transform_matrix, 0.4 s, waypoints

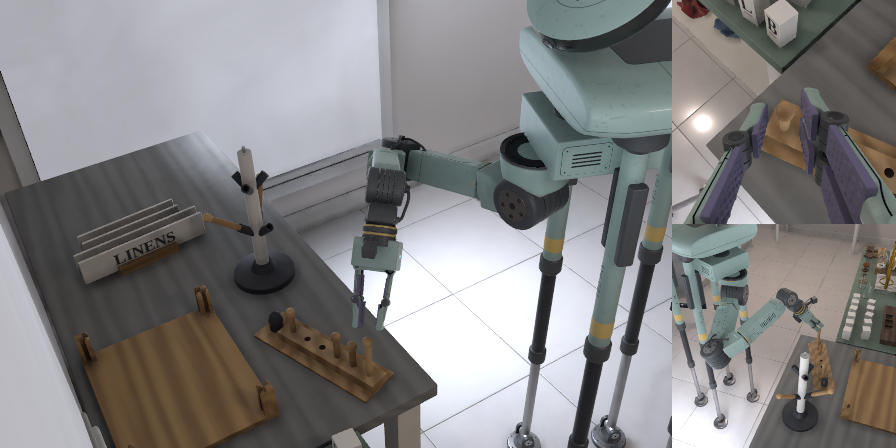R 580 183 153, 24 60 -77, 92 -38 0, 27. Base. Camera 683 1168 1101, -5 -81 -59, -99 11 -7
matrix: 0.295 0.924 0.244 0.580 0.706 -0.383 0.596 0.183 0.643 -0.003 -0.765 0.153; gripper: 0.027
base: 0.000 0.000 0.000

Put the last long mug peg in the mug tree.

matrix: 0.294 0.924 0.244 0.587 0.706 -0.382 0.596 0.199 0.644 -0.003 -0.765 0.113
